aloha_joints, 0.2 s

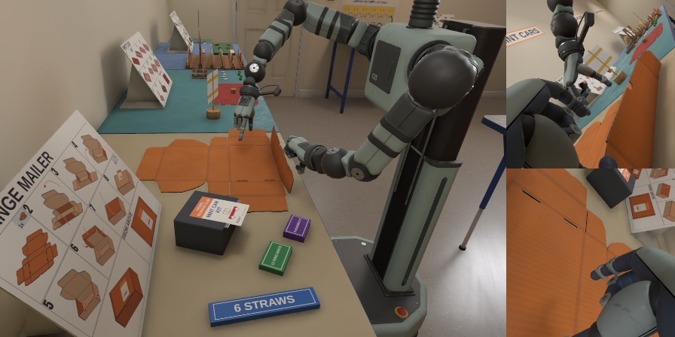R joints 111 29 47 98 18 -9 -79, 518 -62 881, 0 1 -100, 45 89 0, 52, tips 13 -4 104, 12 84 105, 5 37 62, -8 34 55. L joints 112 51 7 120 -45 -12 -108, 401 129 883, 22 -55 -80, -33 73 -60, 31, tips 13 -9 91, 13 -70 92, 6 -37 62, -9 -34 55. Torso joints 719. Base. Camera 608 929 1318, -10 -86 -50, -99 10 4
[1.952, 0.894, 0.126, 2.101, -0.782, -0.212, -1.885, 0.39, 0.013, -0.009, 0.091, 0.013, -0.070, 0.092, 0.006, -0.037, 0.062, -0.009, -0.034, 0.055, 1.931, 0.503, 0.826, 1.713, 0.312, -0.153, -1.377, 0.64, 0.013, -0.004, 0.104, 0.012, 0.084, 0.105, 0.005, 0.037, 0.062, -0.008, 0.034, 0.055, 0.719, 0.000, 0.000, 0.000]

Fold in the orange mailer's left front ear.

[1.789, 0.882, 0.185, 1.939, -0.865, -0.366, -1.899, 0.39, 0.013, -0.010, 0.091, 0.013, -0.069, 0.092, 0.006, -0.037, 0.062, -0.009, -0.034, 0.055, 1.871, 0.464, 0.805, 1.614, 0.263, -0.229, -1.464, 0.71, 0.013, -0.009, 0.103, 0.012, 0.087, 0.104, 0.005, 0.037, 0.061, -0.008, 0.034, 0.055, 0.719, 0.000, 0.000, 0.000]
